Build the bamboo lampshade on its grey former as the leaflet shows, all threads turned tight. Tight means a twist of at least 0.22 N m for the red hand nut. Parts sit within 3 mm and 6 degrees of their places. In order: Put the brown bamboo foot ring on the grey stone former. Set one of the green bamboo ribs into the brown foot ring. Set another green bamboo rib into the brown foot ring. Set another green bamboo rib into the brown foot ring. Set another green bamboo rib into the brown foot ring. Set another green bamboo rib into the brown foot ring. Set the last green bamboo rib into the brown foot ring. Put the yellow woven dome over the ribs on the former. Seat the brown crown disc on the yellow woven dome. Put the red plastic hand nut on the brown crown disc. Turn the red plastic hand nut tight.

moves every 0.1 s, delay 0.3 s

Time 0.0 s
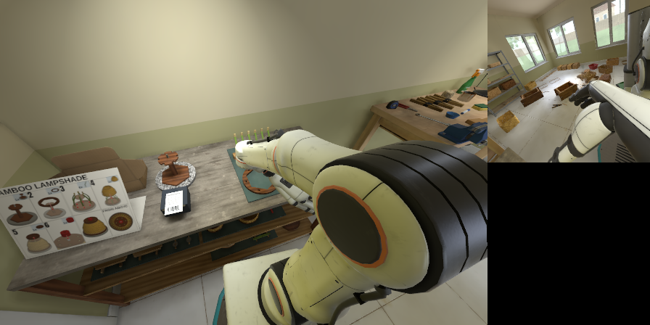C545 R569622342571561534546495412136t521485675i530648677m506649678r482650673l460647646e532531267

hold
R500497500
R500491500e500491500
R501483500e500482500
R501477500e500478499
R500474499e501479497
R500476500e501480498
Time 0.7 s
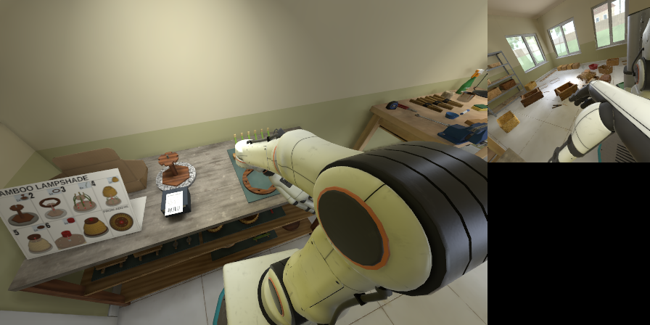C545 R568622342571561534546495412136t521485675i530648677m506649678r482650673l460647646e532533267

R501479500e500480500
R501481500e499480502
R500481500e500480501
R500483500e499480502
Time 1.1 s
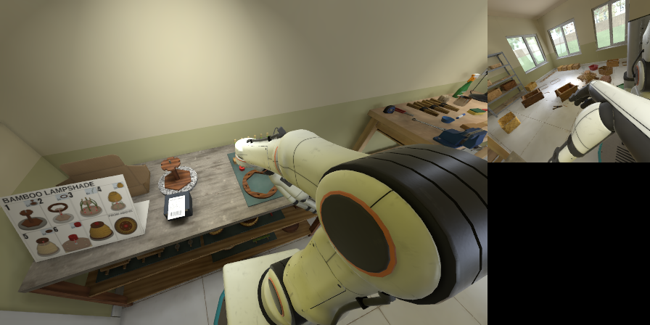C545 R568620342571561534547495412136t521485675i530648677m506649678r482650673l460647646e533533266

R501488500e499482504
hold
hold
R500500499
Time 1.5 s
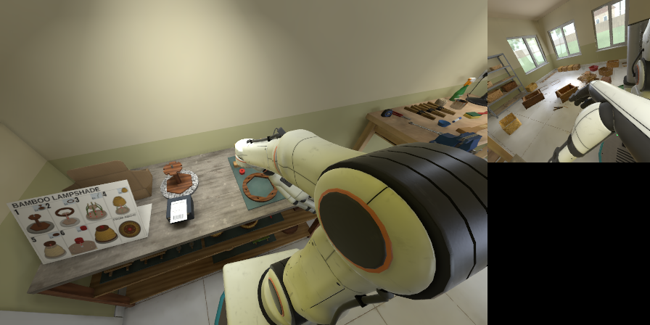C545 R568621342571561534546495412136t521485675i530648677m506649678r482650673l460647646e532533267

hold
hold
Rm500499500
Ri498500500m500483501r500491501l500499501
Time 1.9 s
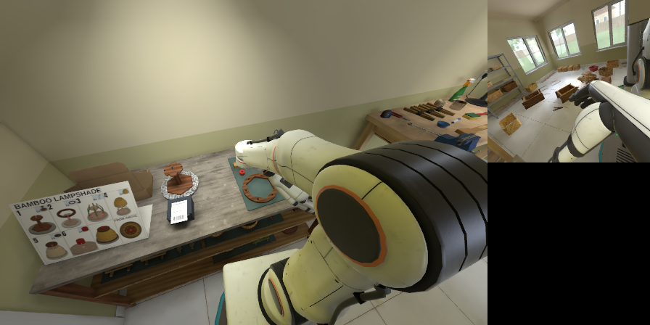C545 R568622342571561534546495412136t521485675i530648677m506649678r482650673l460647646e532531267

Ri495500500m500438481r500454496l502475509
Ri493500499m502419447r502414462l507431500
Ri494500499m503439436r503424433l510413463
Rm503476454r503461430l507441435
Rr501492460l502480443
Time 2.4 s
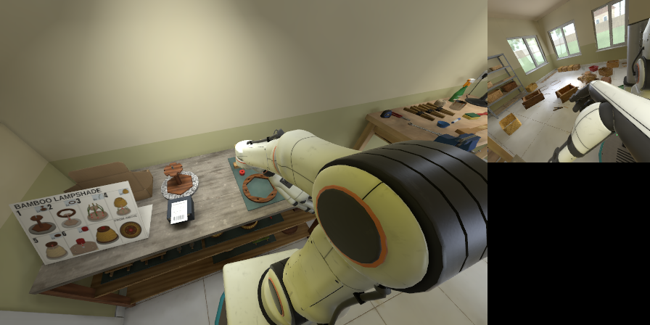C545 R568622342571561534546495412111t521484675i525648677m506586657r483597665l463615655e532531267

Rm501499491r501499487
Rm500500494r500500497l501500493
Rr500501498l501500497
B501499501
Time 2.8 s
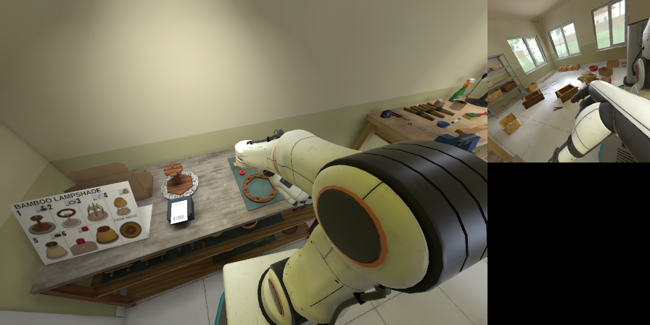C545 R568622342571561534546495412099t521484675i522648676m509562610r486557596l469555588e532531267

Rr500500499 B504491505
B511477513
B517464521
B522455526
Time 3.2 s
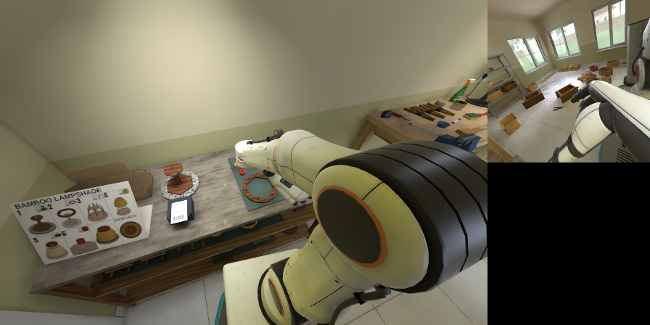C545 R569622342572561534546495412099t521484675i522648676m509562606r486557594l470555585e533531268

B523453527
B521457526
B517466521
B511478513
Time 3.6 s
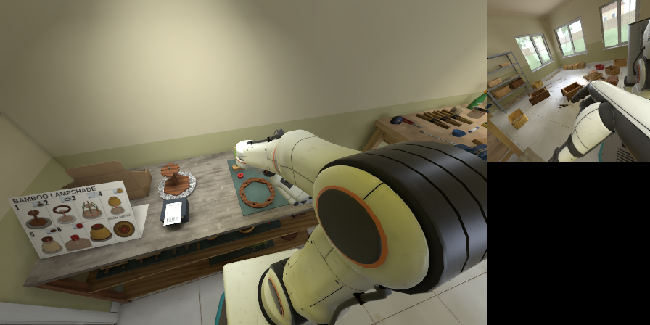C545 R569622342571561534547495412099t521484675i522648676m509562606r486557594l470555585e532532267

hold
hold
R498499498 B500500500
hold
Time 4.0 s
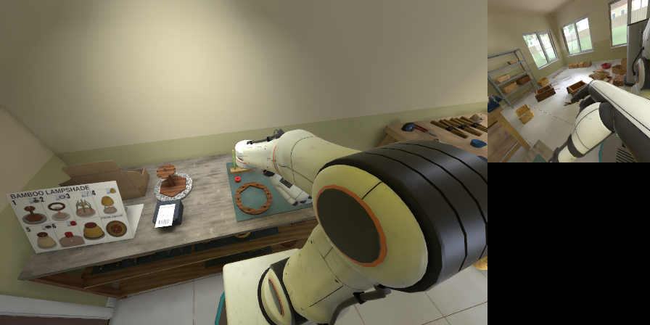C545 R568622342571561534546495412099t521484675i522648676m509562606r486557594l470555585e531532266

hold
hold
hold
hold
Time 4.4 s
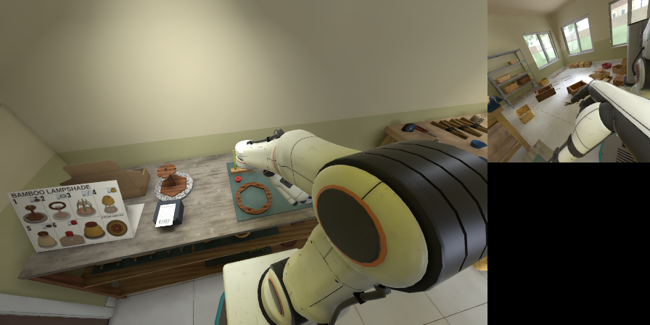C545 R568622342571561534546495412099t521484675i522648676m509562606r486557594l470555585e532531267

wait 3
R502500507495494504500t500503501i500489502
R503501516490488507500t500509501i500484502
R503503521487484510500t500511501i500483501
R502504523485481511500t500512500i500487500
R501504521484480512500t500512500i500487500
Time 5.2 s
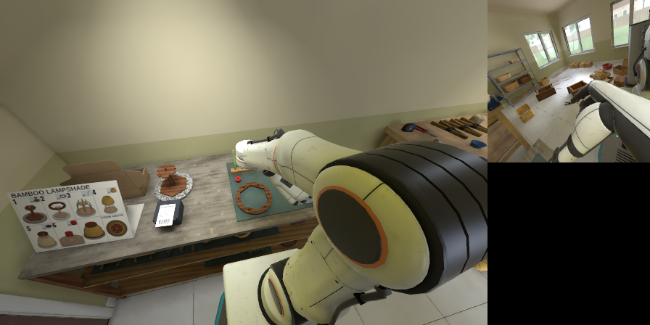C545 R569623344567566535552492415095t522486676i522642677m509562606r486557594l470555585e533531266

R499505520483479512500t500513500i500486500
R498506519484478511500t500513500i500487497
R496506517484477511500t500512500i500487489
R495506515485477511500t500511500i501488481
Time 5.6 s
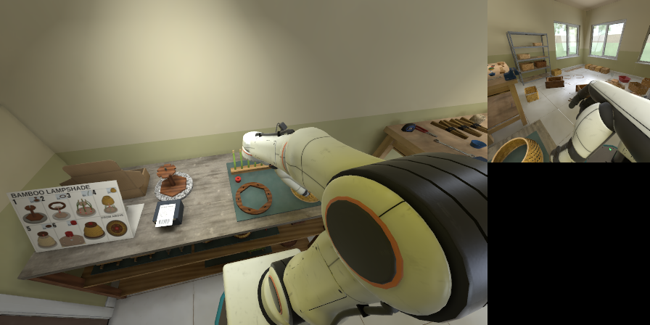C545 R568625353548581534572485432072t522500676i522625678m509562606r486557594l470555585e533531263

R494506515485477511500t500510497i502489483
R493506514485476511500t500510490i501497491
R493506512486476511500t501511482i501497497
R492506511488476511500t501508483i500498499
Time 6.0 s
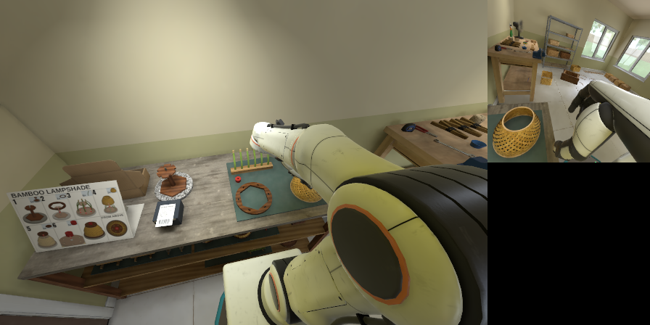C545 R565629360523595523592486464046t522516677i522605666m509562606r486557594l470555585e534532261

R491507511489475511500t500504490
R491507511489475511500t501503495
R492507511489475511500t501503497
R492507511491474511500t501503498
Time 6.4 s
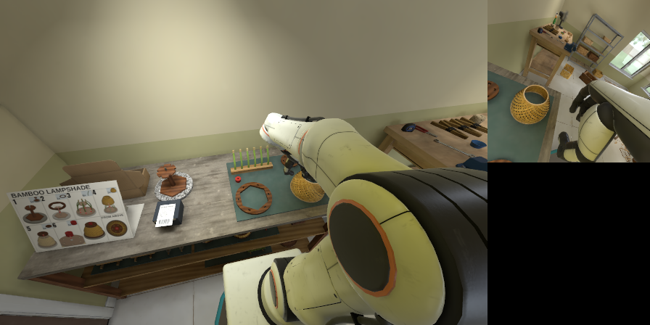C545 R560633365500600503600500506028t523531658i524599656m509562606r486557594l470555585e533532261

R491508510492474511500t499500502i500498500
R491509510493474511500t500501500i500500501
R492510510493474511500i500501500
R493511510494474512500i500501500
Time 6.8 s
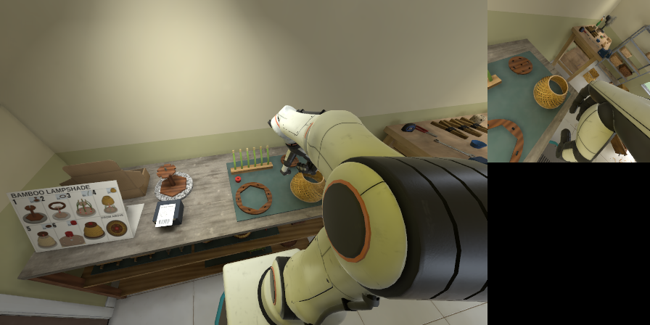C545 R556636369487598482588520542025t524534654i524598656m509562606r486557594l470555585e533531266

R492513510495474512500
R493514509495474512500
R493515508496474512500
R493516507497474513500
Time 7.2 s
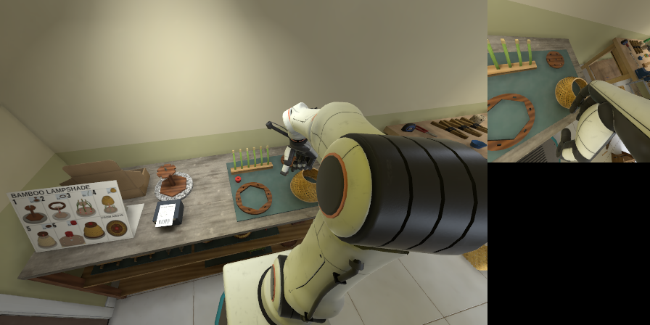C545 R552640372482592466565537567024t523534655i524598657m509562606r486557594l470555585e534532273

R493516505497476512500
R496510502499485508500
hold
hold
